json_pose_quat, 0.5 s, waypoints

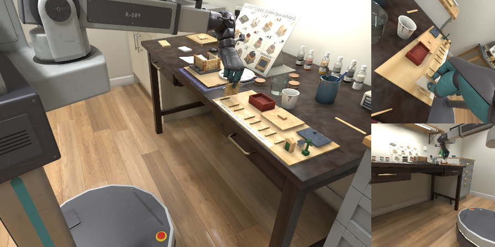R 591 -154 834, -6 10 -99, -29 -95 -8, 0, tips 17 43 121, 17 61 122, 7 35 81, -8 28 67, -16 30 58. Base. Camera -150 -777 1267, 53 65 -54, 77 -64 -2
{"arm": {"position": [0.591, -0.154, 0.834], "rotation": [0.047, -0.987, 0.146, 0.039], "gripper": 0.000, "thumb": [0.017, 0.043, 0.121], "index": [0.017, 0.061, 0.122], "middle": [0.007, 0.035, 0.081], "ring": [-0.008, 0.028, 0.067], "little": [-0.016, 0.030, 0.058]}, "base": [0.000, 0.000, 0.000]}

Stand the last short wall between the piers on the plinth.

{"arm": {"position": [0.626, -0.086, 0.855], "rotation": [0.183, -0.963, -0.129, 0.150], "thumb": [0.018, 0.060, 0.114], "index": [0.019, 0.045, 0.117], "middle": [0.007, 0.034, 0.075], "ring": [-0.008, 0.028, 0.063], "little": [-0.016, 0.031, 0.057]}}
